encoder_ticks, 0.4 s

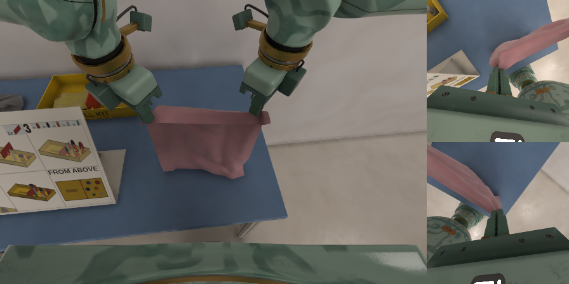R joints 111 33 -97 119 -110 96 4, 381 -89 302, 8 7 -99, 78 -62 1, 2. L joints 124 40 -109 129 127 -86 -107, 357 130 307, 11 -7 -99, -60 -80 -1, 2. Torso joints 420. Base. Head 0 57. Camera 110 0 594, 54 0 -84, 0 -100 0
3305,2423,941,3404,797,3144,2098,2,3454,2504,804,3516,3492,1072,830,2,420,0,0,2048,2047,2699

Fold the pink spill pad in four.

3271,2400,917,3325,770,3108,2060,5,3394,2498,795,3453,3424,1079,785,2,420,0,0,2048,2047,2699
